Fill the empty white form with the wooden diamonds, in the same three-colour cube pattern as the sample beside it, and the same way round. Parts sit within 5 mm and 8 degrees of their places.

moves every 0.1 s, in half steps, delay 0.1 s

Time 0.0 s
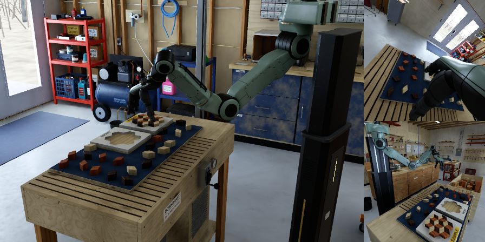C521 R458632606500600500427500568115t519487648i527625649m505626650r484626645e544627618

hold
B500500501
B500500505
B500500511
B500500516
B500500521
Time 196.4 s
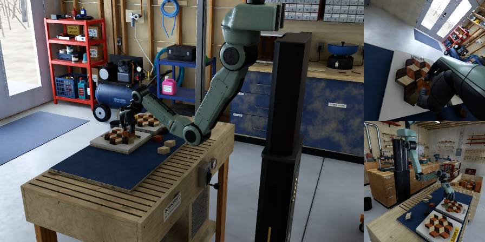C521 R430689695500600501443499582013t523534629i523578631m508554576r487552567e517660625

R494516499502500499500
R494516502
R496514500
R497510499
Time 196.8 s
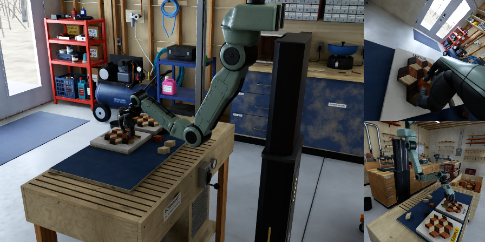C521 R429693695501600502443499582013t523534629i523578631m508554576r487552567e517660624

R499510498
R500510500
R500508500
R500506500
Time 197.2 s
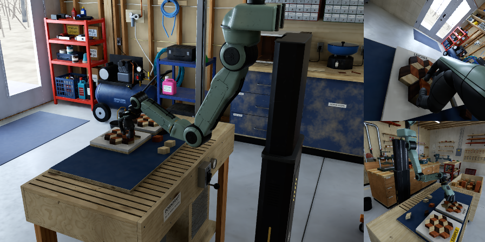C521 R429694695501600502443499582013t523534629i523578631m508554576r487552567e517661624

R500504500
hold
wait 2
R500502500t500503499i501496498
R500504500t501500500i500499500
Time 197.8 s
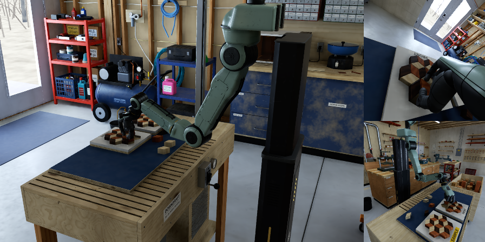C521 R428695695501600502443499582013t523534629i523578631m508554576r487552567e517661624

Rt500499500i500501500
R500498500
R503484501t500498500i500502500
R508472505t499496500i499505500m500499506r500498505
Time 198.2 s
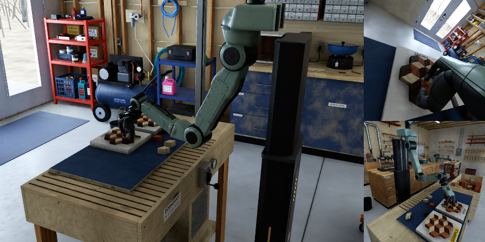C521 R429695695501600502443499582014t523533629i523578631m508554576r487552567e517661624

R530472521t499495500i499506500m500498509r500499506
R556480540m500498509r500499506
R583490556i500502499m500500507r500499507
R601496569m500501505
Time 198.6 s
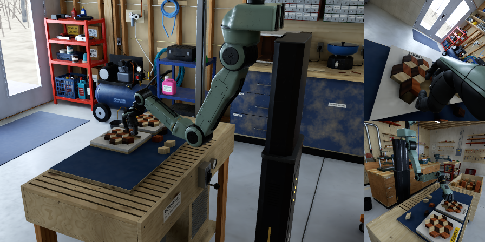C521 R435690700501600502443498582021t522528629i522584631m508552584r487550573e520661626

R608500576498500501500r500499504
R608502576
R607500574m500500501r500500501
R607500574499500498500r500500501
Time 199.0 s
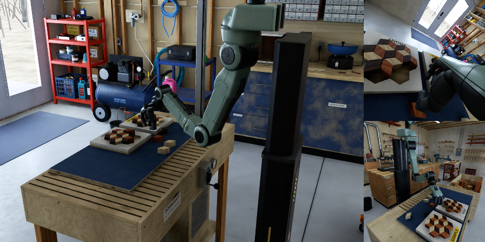C521 R458690716500600501443499582022t522527629i523584630m508553589r487549579e529663630

R607500574
R607498574
R608498573
R606502573500500500500
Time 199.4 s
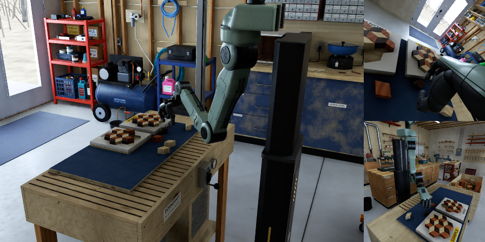C521 R485690735500600500443500582022t522527629i523584630m508553590r487549580e538661639

R595508567
R583518556
R558526539
R534530523
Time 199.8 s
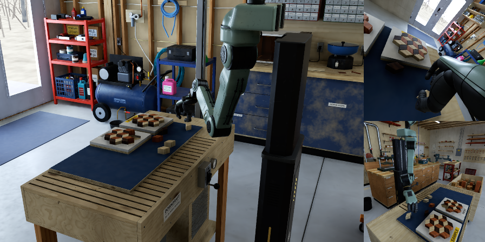C521 R504692748499600500442500582022t522527629i523584630m508553590r487549580e543659645

R514522510
R504512502
hold
hold
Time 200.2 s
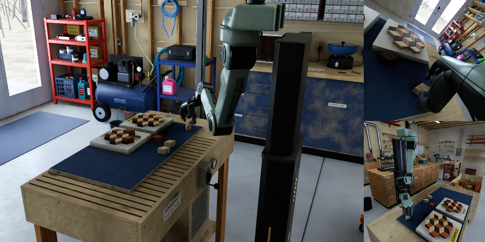C521 R508697751500600500442500582022t522527629i523584630m508553590r487549580e545658647

hold
R499512498499498498500t501502499
R500524500t501503499i500498499m500500499r500500499
R500518500t500502500i500499500m499500500r500499500
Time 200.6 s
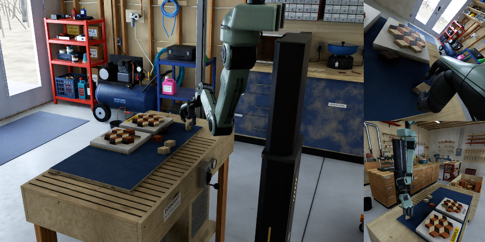C521 R508699751501600500442500581021t522528629i523584630m508553590r487549580e545658647

Rm499500500r500499500
Rt500502500i500497500m500500499r500500499
Rt501500500i500499500m501500500r500501500
Rt500500499i500499500
Rt499500500i500499500m500500501r500500501
Rt500504500i501496500
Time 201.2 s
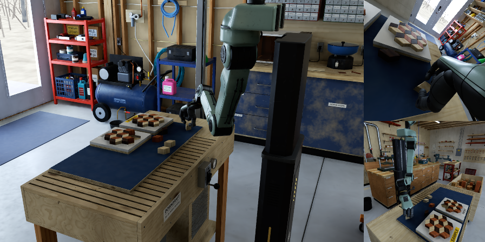C521 R508700751501600500442500581018t522530628i523582630m508552589r487549579e545658646

hold
Rt500504500i500496500
Ri500496500
Rt500499500i500499500
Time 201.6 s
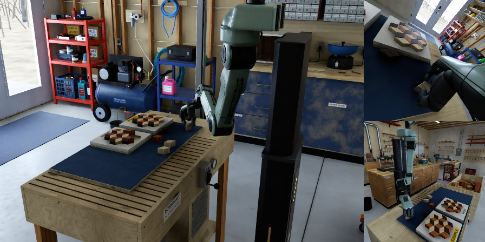C521 R508700751501600500442500581013t522534629i523578631m508552589r487548580e545658646

Rt500501499i500497499m500500498r500500498
Rt501504498i501495498m500500496r500500496
Rt501505498i501495498
Rt500507498i501493498m500500496r500500496
